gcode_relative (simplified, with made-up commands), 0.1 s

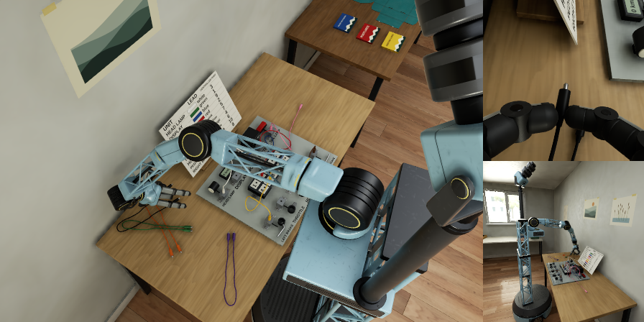R 778 -66 80, -25 -66 -71, -96 23 13, 5, tips 0 -17 158, 30 109 169, 0 11 160, -30 109 169. Base. Camera 167 583 1657, 19 -49 -85, -93 -38 0

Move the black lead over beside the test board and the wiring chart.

G91 G1 X0.3 Y1.9 Z4.4 A0.1 B-1.1 C0.0 S0.0
M100 (index) 0.0 -2.6 1.6
M100 (ring) 0.0 -1.4 0.5
